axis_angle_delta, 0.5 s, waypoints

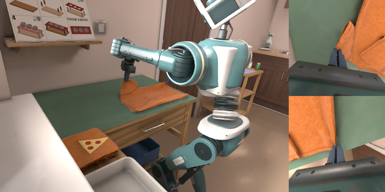R 517 -221 47, 21 -1 -98, 98 -3 21, 3. L 589 125 104, 21 1 -98, -98 3 -21, 4. Base. Camera -424 836 516, 69 -61 -39, -64 -77 7

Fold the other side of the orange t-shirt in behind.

right position: -1.3 0.0 0.4; rotation: -0.05 -0.99 0.14 1.3; gripper: 0.5
left position: -4.3 0.1 1.8; rotation: 0.17 -0.98 -0.01 1.1; gripper: 0.6
